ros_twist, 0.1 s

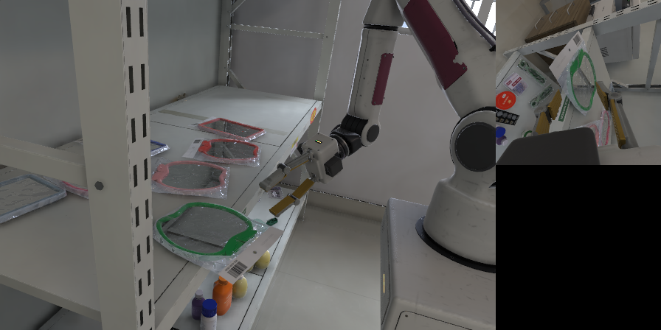R 376 -63 64, 53 72 -46, 27 37 89, 70. Camera 237 609 430, 27 -88 -40, -94 -32 9

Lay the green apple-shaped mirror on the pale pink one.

twist: {linear: {x: -0.008, y: -0.004, z: -0.035}, angular: {x: 0.20, y: -0.13, z: 0.00}}
gripper: {position: 0.070}
